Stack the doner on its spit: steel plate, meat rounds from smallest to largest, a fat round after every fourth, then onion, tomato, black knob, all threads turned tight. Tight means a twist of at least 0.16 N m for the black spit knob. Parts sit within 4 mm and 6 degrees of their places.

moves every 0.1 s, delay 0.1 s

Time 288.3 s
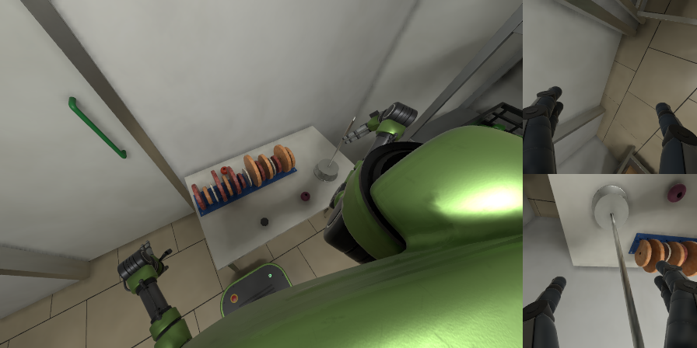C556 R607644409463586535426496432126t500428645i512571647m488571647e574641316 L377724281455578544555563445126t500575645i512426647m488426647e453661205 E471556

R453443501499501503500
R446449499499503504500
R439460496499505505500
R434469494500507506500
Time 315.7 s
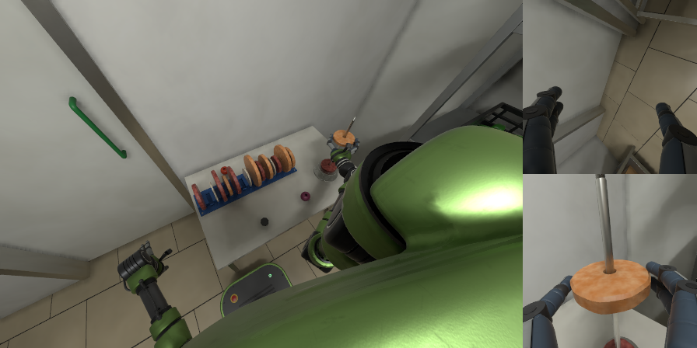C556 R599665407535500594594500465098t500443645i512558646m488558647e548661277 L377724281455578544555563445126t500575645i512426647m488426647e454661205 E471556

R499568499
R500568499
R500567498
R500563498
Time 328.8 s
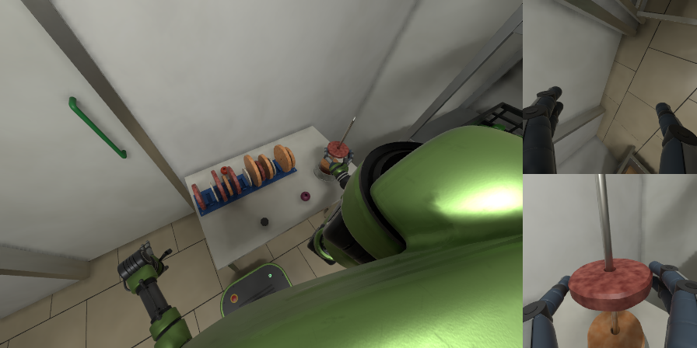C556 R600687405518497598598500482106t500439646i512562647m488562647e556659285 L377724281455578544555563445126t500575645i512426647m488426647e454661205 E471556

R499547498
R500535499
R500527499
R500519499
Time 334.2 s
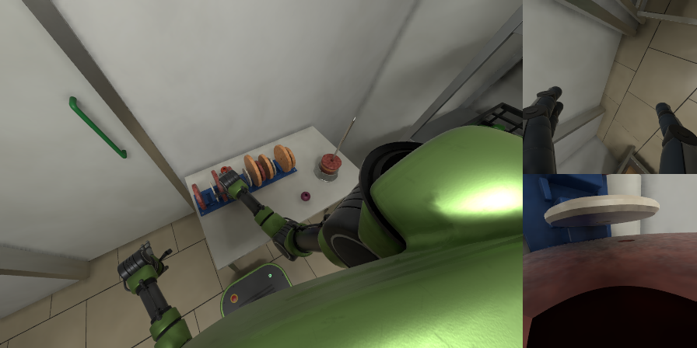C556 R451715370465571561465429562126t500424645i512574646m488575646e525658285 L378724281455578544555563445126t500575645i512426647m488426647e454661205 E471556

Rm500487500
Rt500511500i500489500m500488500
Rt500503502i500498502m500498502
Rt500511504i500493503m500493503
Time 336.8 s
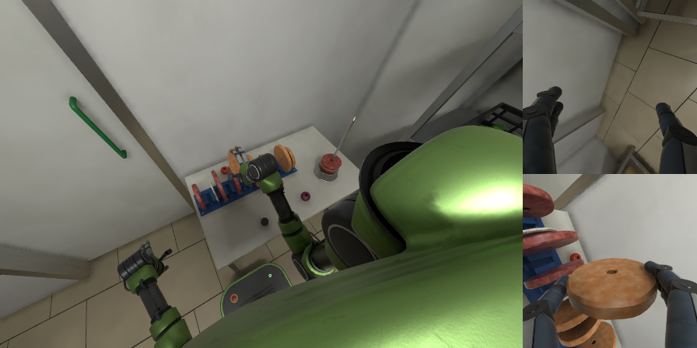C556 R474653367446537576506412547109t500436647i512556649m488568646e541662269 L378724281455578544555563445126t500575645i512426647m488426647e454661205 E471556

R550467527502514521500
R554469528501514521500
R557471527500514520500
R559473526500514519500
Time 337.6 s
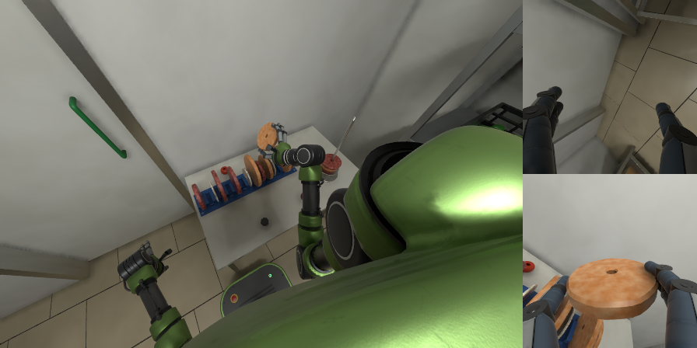C556 R514634386461516591558428537109t500436647i512556649m488568646e542662270 L378724281455578544555563445126t500575645i512426647m488426647e454661205 E471556

R566477513499511516500
R567477510499510516500
R568478508499510515500
R568479506499509515500
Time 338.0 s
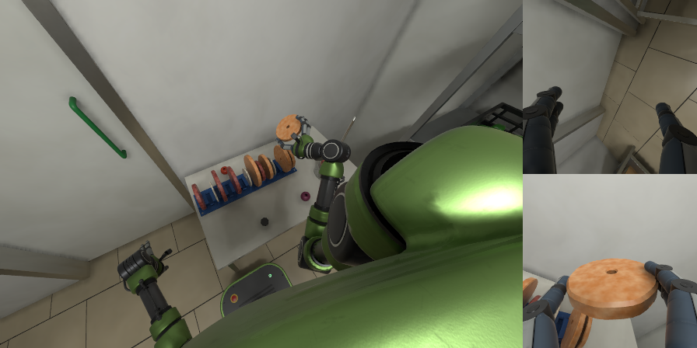C556 R533627390468512594573439532109t500436647i512556649m488568646e544661276 L378724281455578544555563445126t500575645i512426647m488426647e454661205 E471556

R568480504500509515500i500500499m500476504
R569481502500508515500
R569482501500508515500
R569483502501508516500
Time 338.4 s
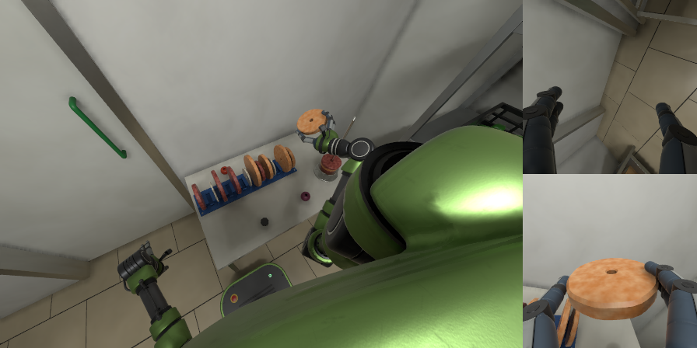C556 R556621391475508597585453525109t500436647i512556648m488568646e550660282 L378724281455578544555563445126t500575645i512426647m488426647e454661205 E471556

R569485504501509517500
R568488508502509518500
R566493514502510520500
R563498520502511521500
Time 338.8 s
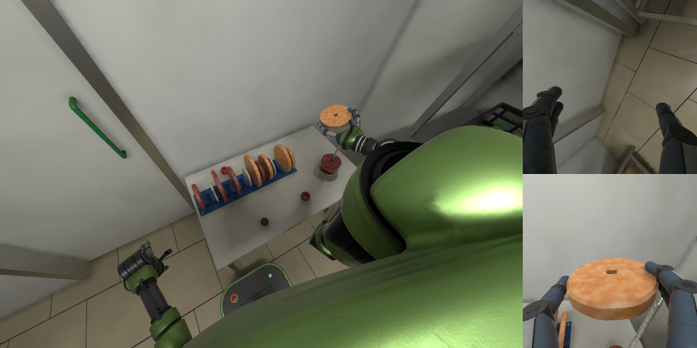C556 R578617395484503599594471517109t500436647i512557648m488568646e558658287 L377724281455578544555563445126t500575645i512426647m488426647e454661205 E471556

R557504524501512521500
R550509526501512519500
R539510523500511516500t500517502i500500501m500474504
R528510518500509512500
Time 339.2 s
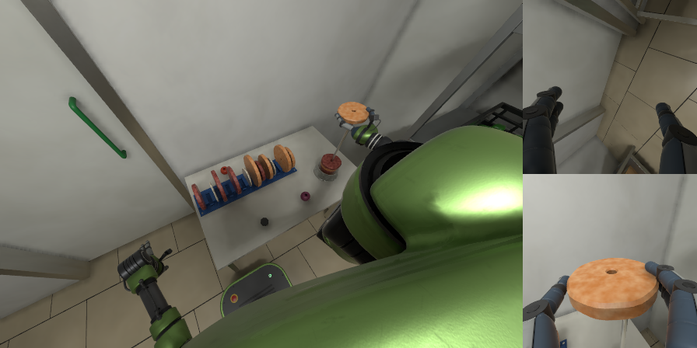C556 R596620403496500600600494504109t500436647i512557648m488569646e563656291 L377724281455578544555563445126t500575645i512426647m488426647e453661205 E471556

R516506510500506507500
hold
hold
hold
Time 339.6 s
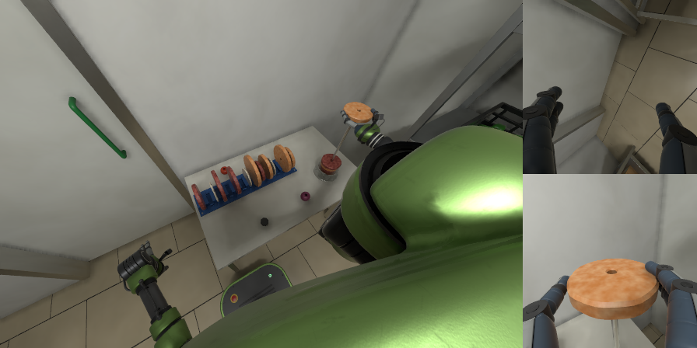C556 R601622406501500600600500499109t500437646i512557648m488569646e564656292 L377724281455578544555563445126t500575645i512426647m488426647e453661205 E471556

hold
hold
hold
R498498498
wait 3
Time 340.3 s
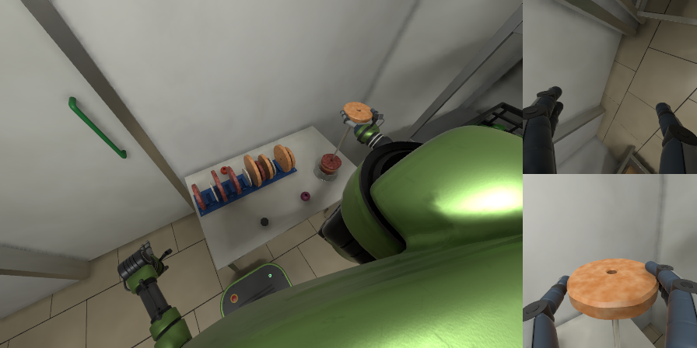C556 R600622406501500600600500499109t500437646i512557648m488569646e564656292 L377724281455578544555563445126t500575645i512426647m488426647e453661205 E471556

hold
R499502497500500498500
R499507495500500497500m500473504
R499514495
R499520496
R499528498
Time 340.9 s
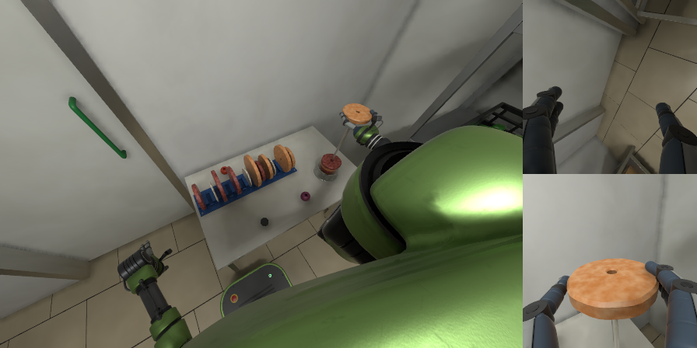C556 R600625406501500600600497499109t500436646i512557648m488569646e563656290 L377724281455578544555563445126t500575645i512426647m488426647e453661205 E471556

R499536499
R499548499
R499559498
R500566498
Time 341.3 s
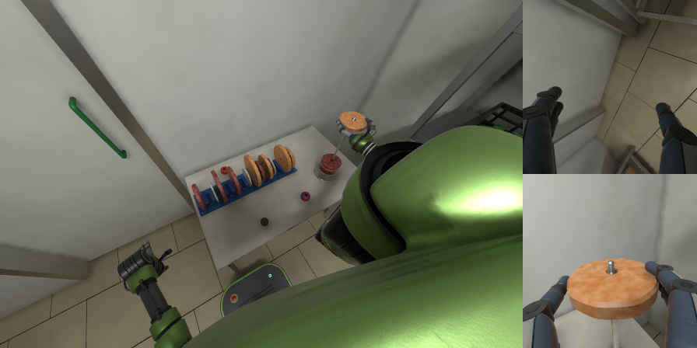C556 R600638406501500600600497499109t500436646i512557648m488569646e560658287 L377724281455578544555563445126t500575645i512426647m488426647e453661205 E471556

R500570498
R500571498
R499571498i500500499m500472504
R499570498
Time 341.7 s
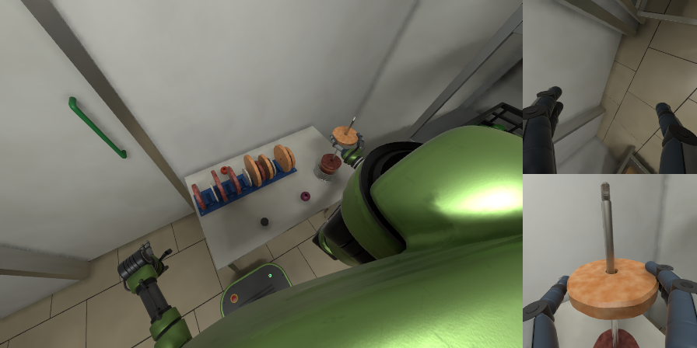C556 R600661406501500600600497499109t500436646i512557648m488569646e559658286 L377724281455578544555563445126t500575645i512426647m488426647e453661205 E471556

R499570498
R499567498
R499562498
R499550499
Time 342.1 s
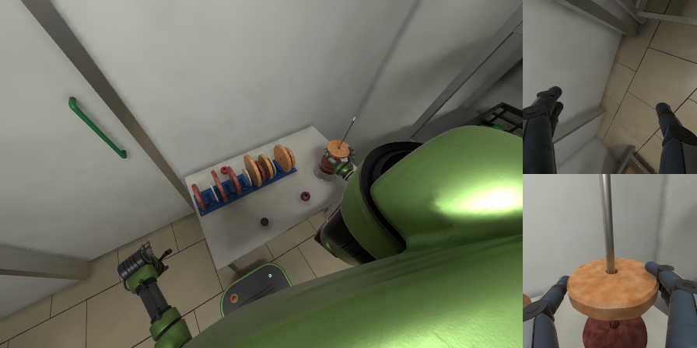C556 R600685405501500600600497499109t500436646i512557648m488569646e562657290 L377724281455578544555563445126t500575645i512426647m488426647e453661205 E471556

R499539499
R500528499
R500521498
R500513498
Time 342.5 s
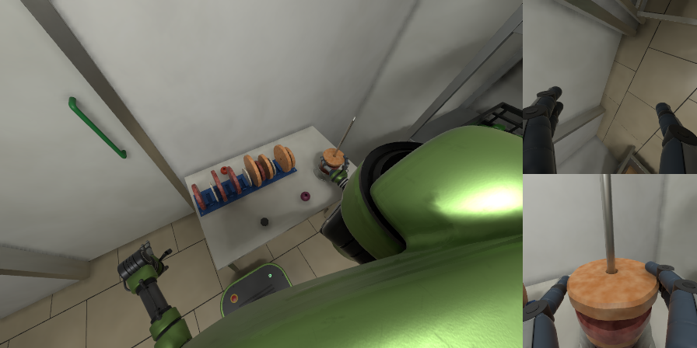C556 R600698405501500600600497499109t500436646i512557648m488569646e567654295 L377724281455578544555563445126t500575645i512426647m488426647e453661205 E471556

hold
R499501499
hold
hold
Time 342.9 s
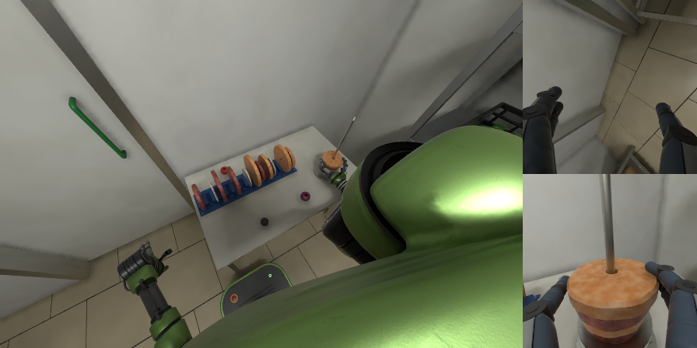C556 R600701405501500600600497499109t500436646i512557648m488569646e568653296 L377724281455578544555563445126t500575645i512426647m488426647e453661205 E471556

hold
R500499489t500508501m500485503
R499499478t500499500m500500501
R495498461501499498500t500499500i500502500m500502500
R488497448501497496500t500497500i500503500m500504500
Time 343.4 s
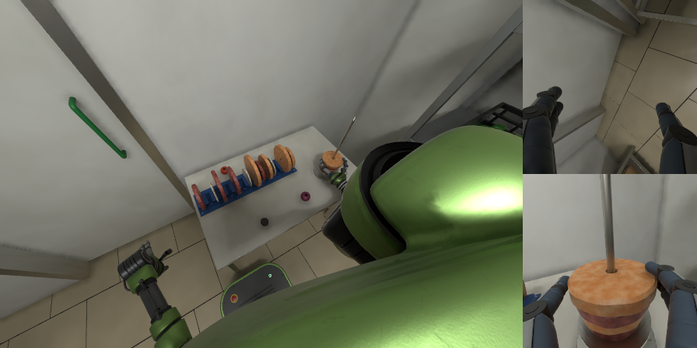C556 R600701400501500600600497499110t500436646i512557648m488569647e565656291 L377724281455578544555563445126t500575645i512426647m488426647e453661205 E471556

R474493446500494491500t500496500i500505500m500505499
R460490451499491487500t500493500i500512500m500506499
R446488461497488483500t500494499i500512499m500501500
R438488470496486482500t500495499i500509499
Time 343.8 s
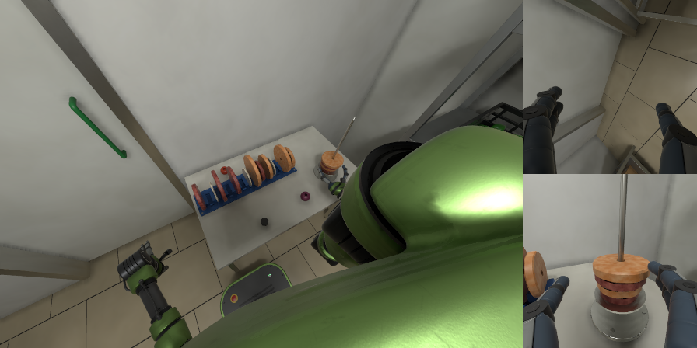C556 R591699386494501600599487506123t500430646i512566648m488575646e551661277 L377724281455578544555563445126t500575645i512426647m488426647e453661206 E471556

R434489478495485482500m500498501
R434490483494484482500
R434491486493484482500t500499500
R434491489492484482500i500501500
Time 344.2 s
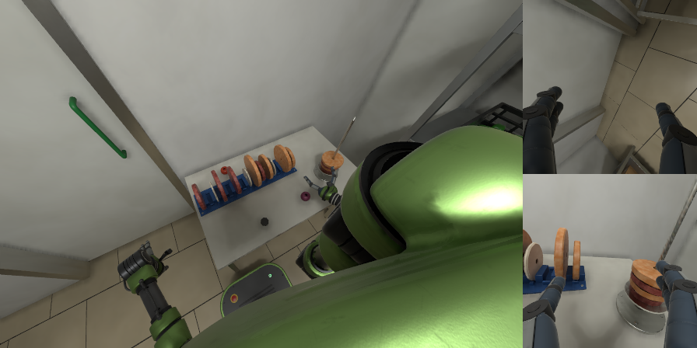C556 R567696378477512597590465526126t500427645i512572647m488573647e540662266 L378724281455578544555563445126t500575645i512426647m488426647e454661205 E471556

R433492491492484483500
R433492492492484483500
R433492492493484483500
R432492492493484482500
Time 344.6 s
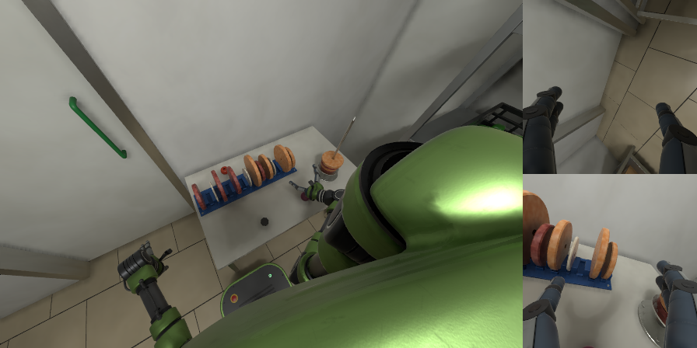C556 R547694375466525591577453542126t500426645i512573647m488573647e536661257 L378724281455578544555563445126t500575645i512426647m488426647e454661205 E471556

R431492491494484482500
R431491491495484482500
R431492489496484483500
R430492488497484483500
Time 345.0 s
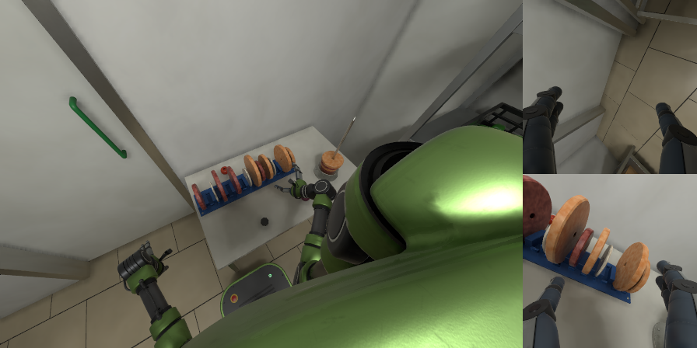C556 R524692372457539581557442558126t500426645i512573647m488573647e539660252 L378724281455578544555563445126t500575645i512426647m488426647e454661205 E471556

R430492486498485484500
R430492484499485484500
R431492482500486485500
R432493479501486485500
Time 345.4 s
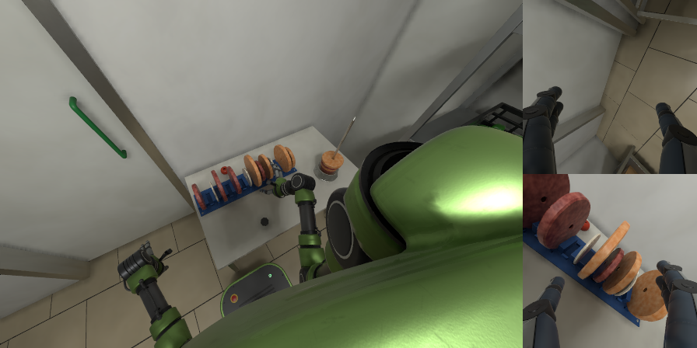C556 R501690367453550573535435567126t500426645i512573647m488573647e544661254 L378724281455578544555563445126t500575645i512426647m488426647e454661205 E471556

R433494476501487485500
R433495473502487485500
R434496471502487485500
R435498468502488485500
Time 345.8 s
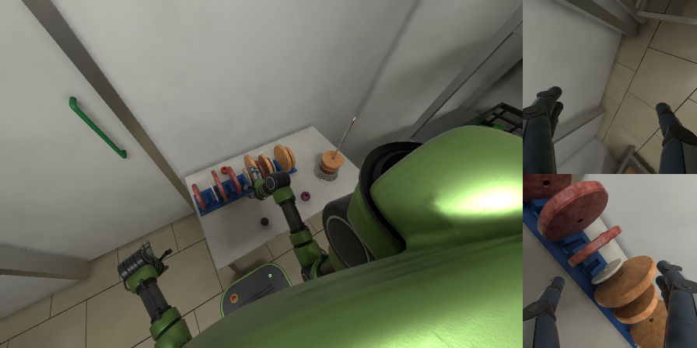C556 R478688359452557567513429569126t500426645i512573647m488573647e546661260 L378724281455578544555563445126t500575645i512426647m488426647e454661205 E471556

R437500466503489483500
R438503465504490481500
R441509469504491479500
R446516476504492479500
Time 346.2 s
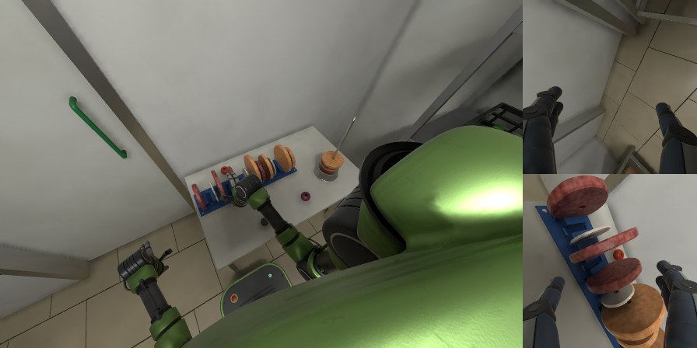C556 R457689348457564564490426567126t500426645i512573647m488573647e540662269 L378724281455578544555563445126t500575645i512426647m488426647e454661205 E471556

R452528493504494479500
R459538510503496482500
R467544525502498487500
R475544533500499493500
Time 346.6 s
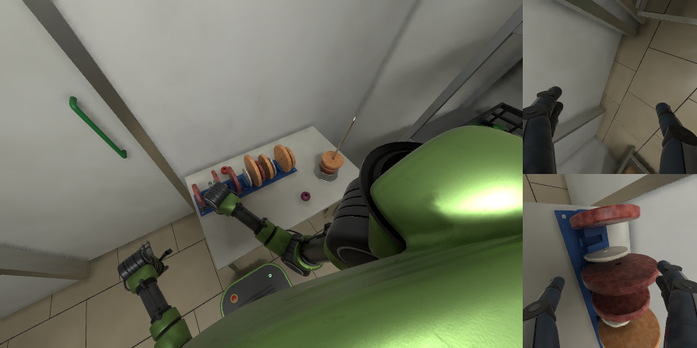C556 R442699346468569565469428562126t500426645i512573647m488573647e525660278 L378724281455578544555563445126t500575645i512426647m488426647e454661205 E471556

R483538533
R488530528
R492523522
R494518517
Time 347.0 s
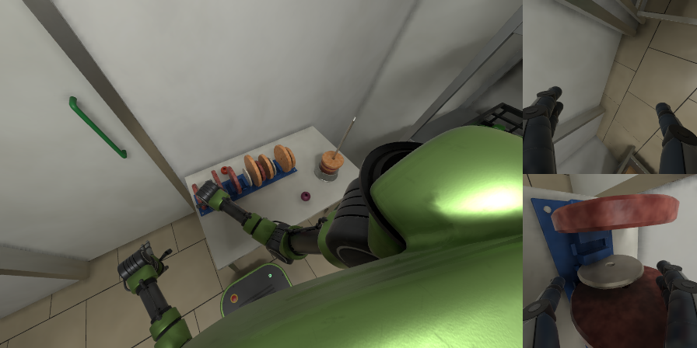C556 R436711356471571564465430562126t500426645i512573647m488573647e517657284 L378724281455578544555563445126t500575645i512426647m488426647e454661205 E471556

R497512511
hold
hold
hold
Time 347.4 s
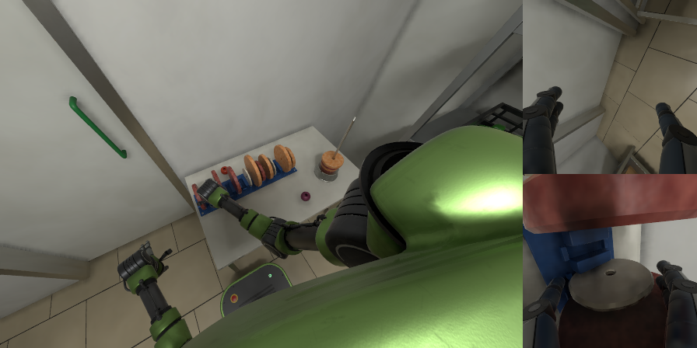C556 R434715360470571564465429562126t500426645i512573647m488573647e515656286 L378724281455578544555563445126t500575645i512426647m488426647e454661205 E471556

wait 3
R502500500
R502500501
hold
hold
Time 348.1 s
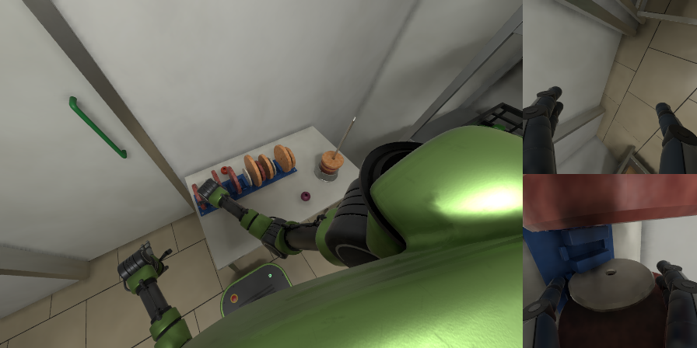C556 R434716360470571564465429562126t500426645i512573647m488573647e515656286 L378724281455578544555563445126t500575645i512426647m488426647e454661205 E471556

hold
Rt500504500i500497500m500497500
Rt500512500i500489500m500488500
Rt500512500i500489500
Rt500511500i500490500m500489500
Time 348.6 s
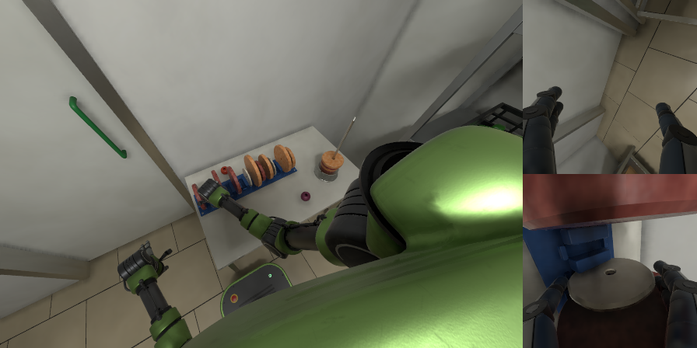C556 R434716360470571564465429562111t500436646i512564647m488563647e515656286 L378724281455578544555563445126t500575645i512426647m488426647e454661205 E471556

Rt500498500i500490500m500489500
R501499499i500489500m500488500
Ri500489500m500489500
Ri500489500m500489500
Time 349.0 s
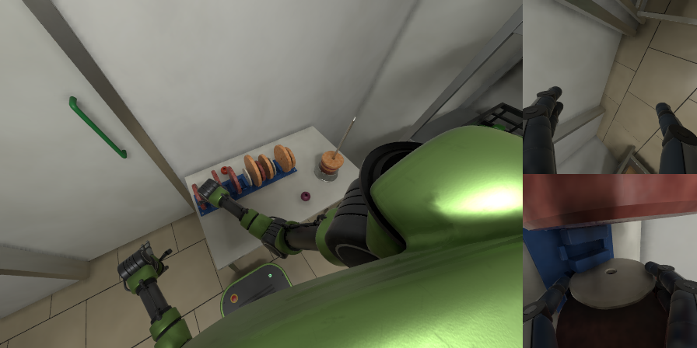C556 R434715360470571564465429562102t500434646i512554647m488552647e515656286 L378724281455578544555563445126t500575645i512426647m488426647e454661205 E471556

Ri500491500m500495500
Ri500496500m500495500
Ri500496500m500496500
Rt500504501i500498500m500497500
R501499499t500506501i500497500m500496500
R502490498i500497500
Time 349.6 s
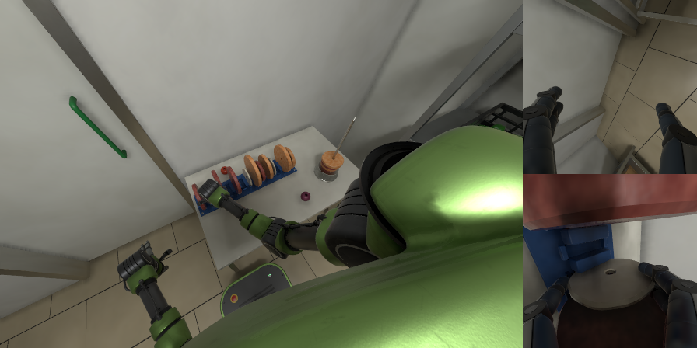C556 R434715360470571564465429562095t500435646i512548647m488547646e516656286 L378724281455578544555563445126t500575645i512426647m488426647e454661205 E471556

R503479496t500505501i500496500m500496500
R502462492501500501500t500505501m500496500
R502450488502499502500
R500440484503499506500
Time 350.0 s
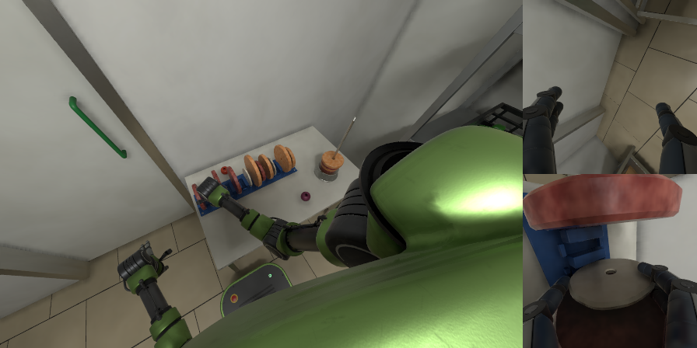C556 R435706358470570564466429561093t500436646i512546647m488545646e517657284 L378724281455578544555563445126t500575645i512426647m488426647e454661205 E471556

R500435482503499510500
R503433483502500515500
R509432487502501518500
R518433494501503520500
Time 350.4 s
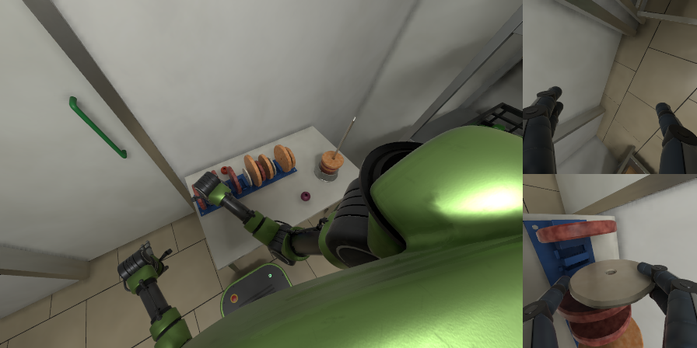C556 R435684353460564566476423559093t500436646i512546647m488545646e523659280 L378724281455578544555563445126t500575645i512426647m488426647e454661205 E471556

R526435500500505521500
R534439508499507522500
R540444513499508521500
R546449518498509520500
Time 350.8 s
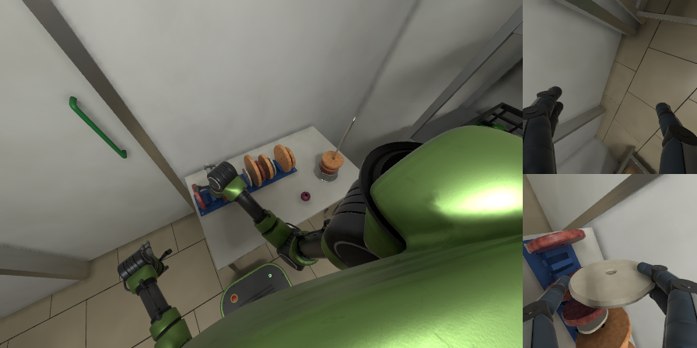C556 R445664355450554568499421561093t500436646i512546647m488545646e530660278 L378724281455578544555563445126t500575645i512426647m488426647e454661205 E471556

R549453521498509519500
R552457523498510518500
R554460524499510517500
R557464523499510516500
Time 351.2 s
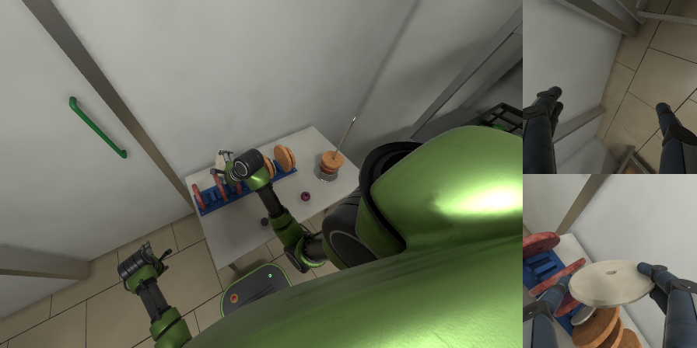C556 R461649362447545572522425562093t500436646i512546647m488545646e535661276 L378724281455578544555563445126t500575645i512426647m488426647e454661205 E471556

R558466523499510515500
R560469522499511514500
R561471522500511514500
R562474521500511514500
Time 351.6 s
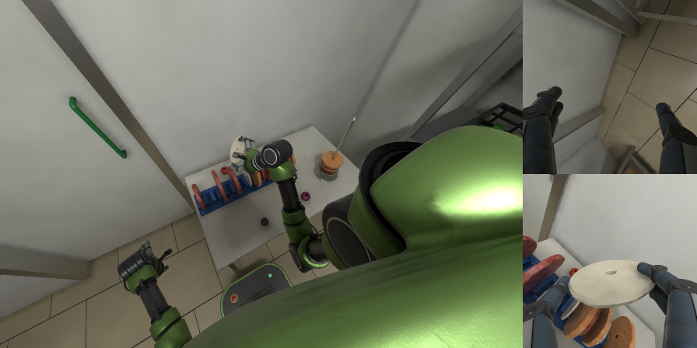C556 R480638370449537578541431560093t500436646i512546647m488545646e539661276 L378724281455578544555563445126t500575645i512426647m488426647e454661205 E471556

R563475520501511513500
R564477519501512513500
R565478518502512512500
R566480516502512512500
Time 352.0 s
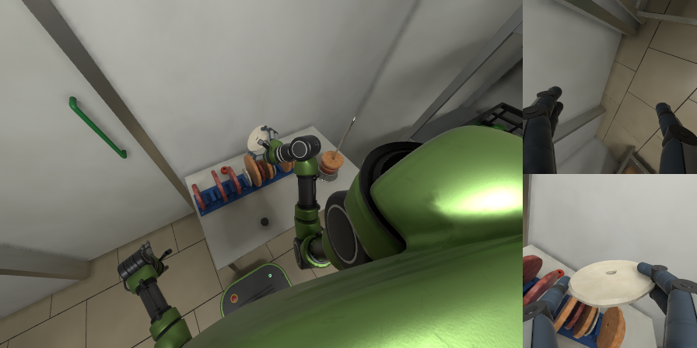C556 R501630378454530584558439554093t500436646i512546647m488545646e541661277 L378724281455578544555563445126t500575645i512426647m488426647e454661205 E471556

R567481515502511512500
R567482513502511512500
R568483512503511512500
R568485511503512512500
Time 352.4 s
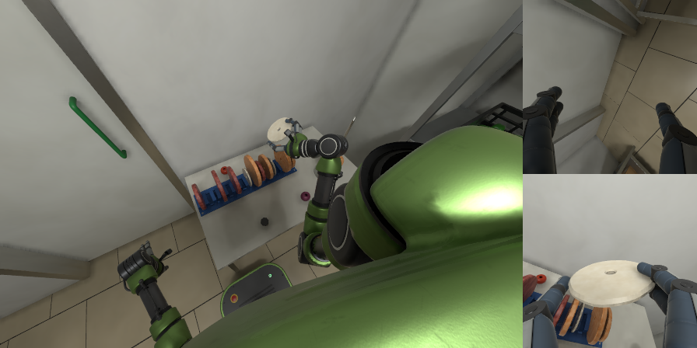C556 R526623383462521590574448543093t500436646i512546647m488545646e544661279 L378724281455578544555563445126t500575645i512426647m488426647e454661205 E471556

R568487510503512513500
R568488510504512513500
R569489509504512513500
R569490510504511513500
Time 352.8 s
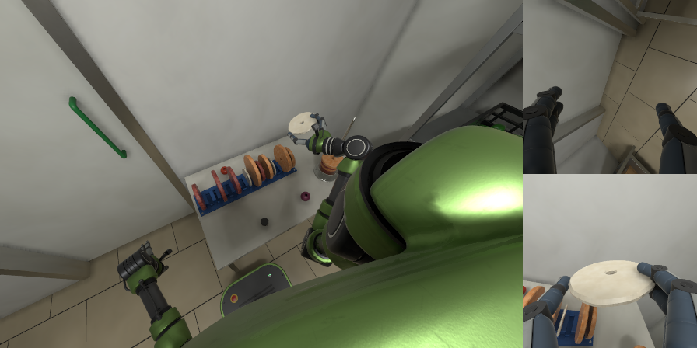C556 R549620388472513595586459531093t500436646i512546647m488545646e549660281 L378724281455578544555563445126t500575645i512426647m488426647e454661205 E471556

R569492510504511514500
R569494512504512514500
R569497513504512515500
R567500517504512516500
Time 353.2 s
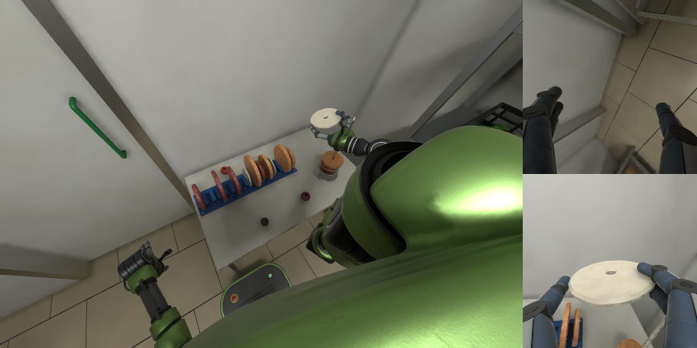C556 R569618392481506598593471520093t500436646i512546647m488545646e554659284 L377724281455578544555563445126t500575645i512426647m488426647e454661205 E471556

R566503520504512517500
R562507524503513517500
R558510526502512517500
R547511524501510515500
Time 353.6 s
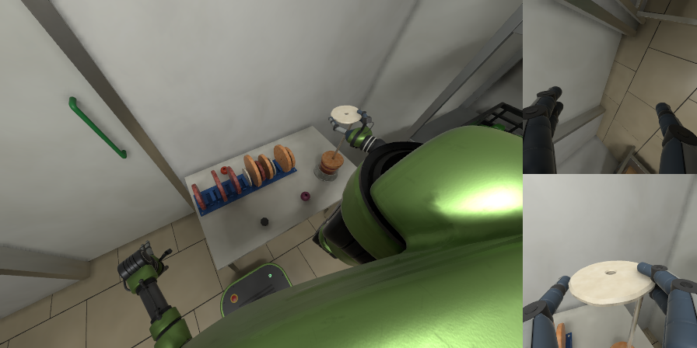C556 R590620400493501600599489507092t500436646i512546647m488545646e560657288 L377724281455578544555563445126t500575645i512426647m488426647e453661205 E471556

R535511520501508512500
R520507512
R509503505500503503500
hold
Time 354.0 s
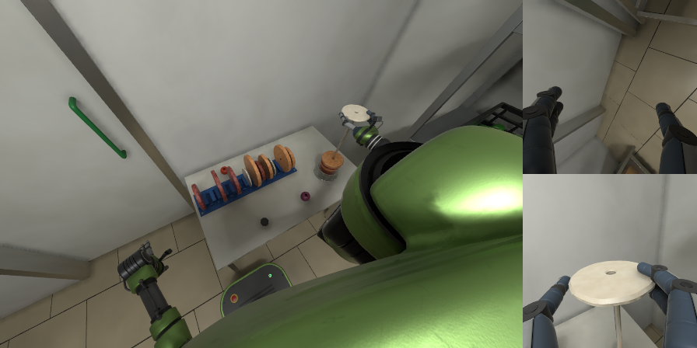C556 R600623405500500600600500500092t500436646i512546647m488545646e563656291 L377724281455578544555563445126t500575645i512426647m488426647e453661205 E471556

R500499498500501500500
hold
hold
R500505498502500500500
